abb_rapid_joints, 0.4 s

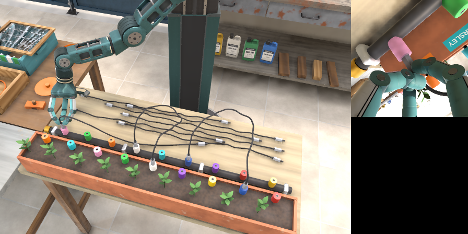R joints 69 44 43 9 -72 -76, 406 -516 86, 80 -7 -60, 60 21 77, 9, tips 0 15 135, 10 6 151, -9 5 150. Torso joints 715. Base. Camera 1106 -77 982, -63 0 -78, 0 100 0
MoveAbsJ [69.2,43.9,43.0,8.7,-72.5,-76.3], vmax, fine, tool0;
g_MoveTo 8.7;
Set_thumb [0.0,15.0,134.7];
Set_index [10.5,6.0,150.6];
Set_middle [-9.4,5.4,150.4];
Set_torso [715.3];
Set_base [0.0,0.0,0.0];

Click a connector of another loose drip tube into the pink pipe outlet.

MoveAbsJ [71.0,41.1,49.8,8.8,-76.6,-77.3], vmax, fine, tool0;
g_MoveTo 31.1;
Set_thumb [0.0,-22.2,152.6];
Set_index [22.1,13.4,152.8];
Set_middle [-21.6,13.1,152.6];
